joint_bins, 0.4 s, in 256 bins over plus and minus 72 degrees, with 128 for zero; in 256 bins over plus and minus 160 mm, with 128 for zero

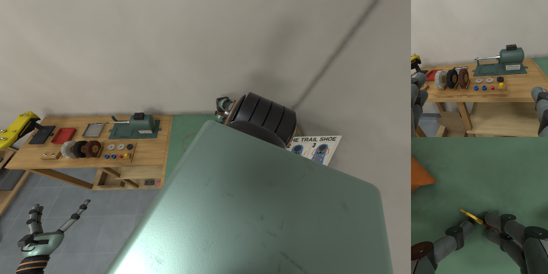R joints 7 46 31 58 -58 -128, 284 -675 817, 0 0 -100, 16 99 0, 14, tips 0 -16 145, 12 15 147, -12 15 147. L joints 5 12 87 86 -53 -1, 588 134 1075, 62 -76 -19, -78 -59 -20, 126, tips 0 75 145, 12 -74 147, -12 -74 147. Torso joints 901. Base. Head -62 57. Camera 84 -62 1649, 25 -48 -84, -89 -46 0

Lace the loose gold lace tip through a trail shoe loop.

128 128 128 128 128 128 5 128 134 128 128 123 128 128 123 128 128 128 128 128 128 128 255 128 128 128 128 128 128 128 128 128 128 128 128 128 128 128
